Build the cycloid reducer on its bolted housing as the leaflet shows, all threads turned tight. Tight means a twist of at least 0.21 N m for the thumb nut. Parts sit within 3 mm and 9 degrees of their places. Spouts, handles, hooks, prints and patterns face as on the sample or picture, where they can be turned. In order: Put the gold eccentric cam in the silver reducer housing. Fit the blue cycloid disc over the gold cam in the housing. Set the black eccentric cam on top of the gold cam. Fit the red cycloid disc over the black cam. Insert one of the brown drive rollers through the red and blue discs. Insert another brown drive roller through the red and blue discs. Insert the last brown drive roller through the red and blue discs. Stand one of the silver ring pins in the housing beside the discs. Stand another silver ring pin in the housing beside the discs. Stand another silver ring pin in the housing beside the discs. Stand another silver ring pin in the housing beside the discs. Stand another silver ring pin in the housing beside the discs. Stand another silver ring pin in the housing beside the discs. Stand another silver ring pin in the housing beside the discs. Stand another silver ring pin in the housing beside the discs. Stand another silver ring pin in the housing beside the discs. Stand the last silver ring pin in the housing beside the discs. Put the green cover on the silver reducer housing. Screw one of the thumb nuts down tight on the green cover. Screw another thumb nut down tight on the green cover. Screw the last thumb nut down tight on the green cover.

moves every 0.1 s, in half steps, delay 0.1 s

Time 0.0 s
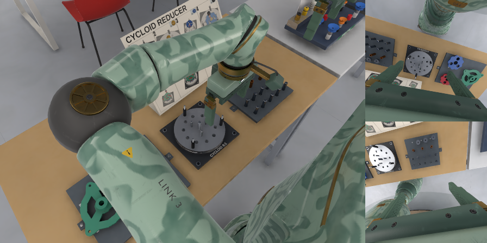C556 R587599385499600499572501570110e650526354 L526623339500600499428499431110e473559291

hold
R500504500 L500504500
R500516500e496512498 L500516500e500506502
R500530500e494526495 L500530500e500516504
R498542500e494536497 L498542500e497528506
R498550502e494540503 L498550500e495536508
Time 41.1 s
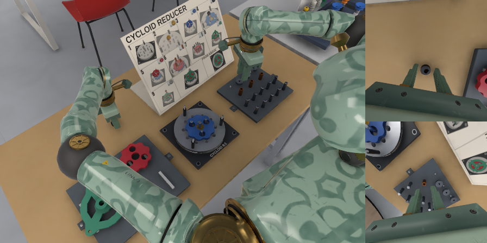C556 R551661403500600500470500595025e623610395 L438686374500600500543500410040e448613304

L502508498
hold
hold
L500498500
L500486500500500500494
L500466498
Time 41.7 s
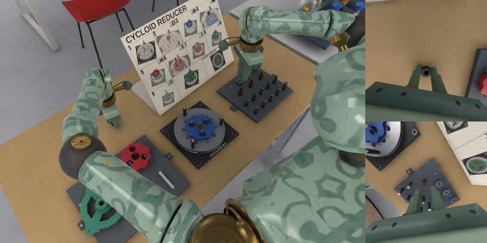C556 R551661403500600500470500595025e623610395 L438687374500600500542500409025e448614304

L502436498
L504414498500498500500
L518412496500492500500
L535426493500480500500
L553450489500454500500
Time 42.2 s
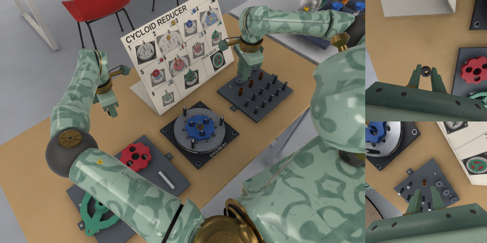C556 R551661403500600500470500595025e623610395 L441668373500600500547500411025e447604302

L567472486500428500500
L580488485500418498500
L588496484500416498500
L592498482500414498500
L592500482500414498500e505498508
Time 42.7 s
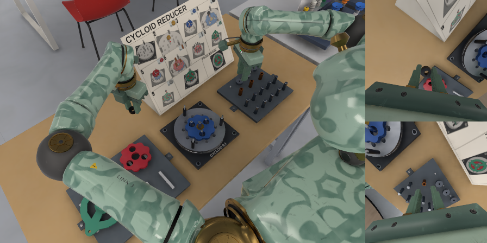C556 R551661403500600500470500595025e623610395 L462663370499600500593501462025e446600299

L592500482500414498500e507504513
L592498482500414498500e510510519
L592500482500414498500
L592500484500414498500
L592500482500414498500
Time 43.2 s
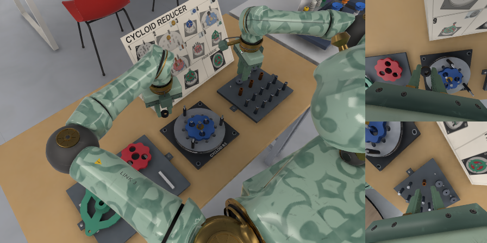C556 R551661403500600500470500595025e623610395 L487663365500600500591500542025e448602302

L592500484500414500500
L588502484500414500500
L580506485500422498500
L551518488500450498500
L523526494
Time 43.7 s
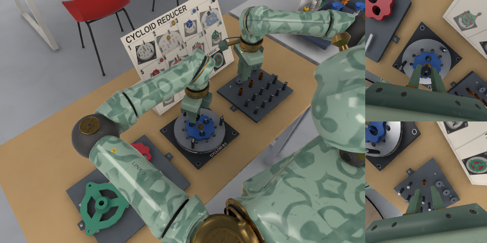C556 R551661403500600500470500595025e623610395 L510664361499600500537500593025e455607312

L506516499500496498500
L500504498
hold
hold
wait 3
L500504500500502500500
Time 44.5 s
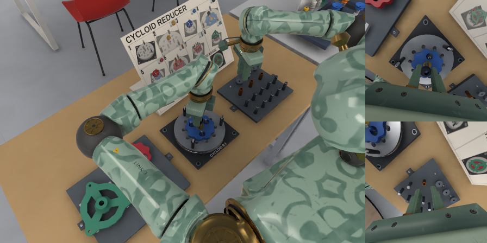C556 R551661403500600500470500595025e623610395 L512667361500600500533500594025e456611314

L502510500498502500500
L502512500498502500500
L500512500
L500516498
L500522498
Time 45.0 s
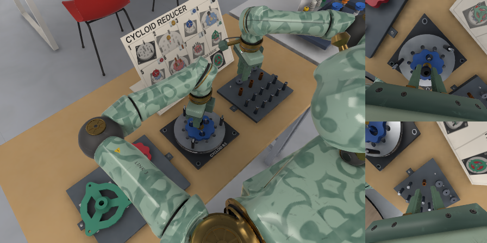C556 R551661403500600500470500595025e623610395 L512671361500600499535501594025e456612314

L500528498
L500528500
L500520500
L500512498
L500506498
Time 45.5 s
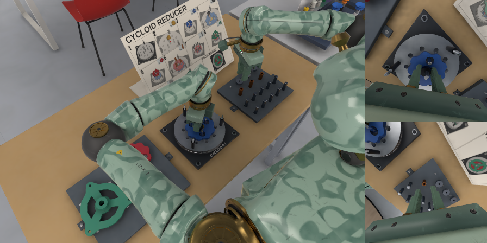C556 R551661403500600500470500595025e623610395 L512677361500600499535501594025e456616314

hold
hold
L500502498500500500510
L500502498500500500507
hold
L500498500
